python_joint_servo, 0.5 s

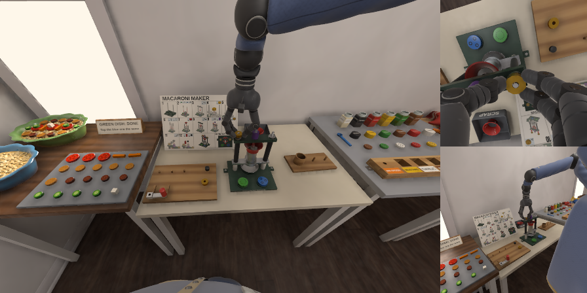R joints 128 22 -107 118 -71 29 103, 612 -2 242, 1 1 -100, 12 99 1, 19, tips 0 -21 176, 15 20 177, -15 20 177. Torso joints 545. Head 8 42. Camera 138 7 587, 74 10 -67, 14 -99 0
arm.servo_j([2.235, 0.391, -1.873, 2.065, -1.240, 0.507, 1.793])
arm.gripper.move(0.019)
arm.move_thumb(0.000, -0.021, 0.176)
arm.move_index(0.015, 0.020, 0.177)
arm.move_middle(-0.015, 0.020, 0.177)
torso.move(0.545)
head.move(0.139, 0.730)

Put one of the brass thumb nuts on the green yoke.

arm.servo_j([2.207, 0.396, -1.838, 2.062, -1.274, 0.502, 2.581])
arm.gripper.move(0.004)
arm.move_thumb(0.000, -0.018, 0.175)
arm.move_index(0.015, 0.018, 0.177)
arm.move_middle(-0.015, 0.017, 0.177)
